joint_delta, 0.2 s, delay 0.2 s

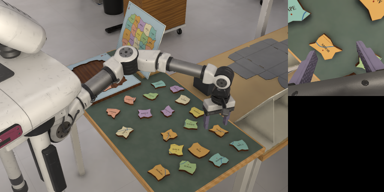R joints -3 104 97 76 75 87 53, 740 -346 66, 0 0 -100, -83 56 0, 73. Torso joints 576. Base. Camera -172 -760 973, 59 51 -62, 65 -76 -1

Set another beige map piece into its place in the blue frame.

R674464520277521517591500 B500500500
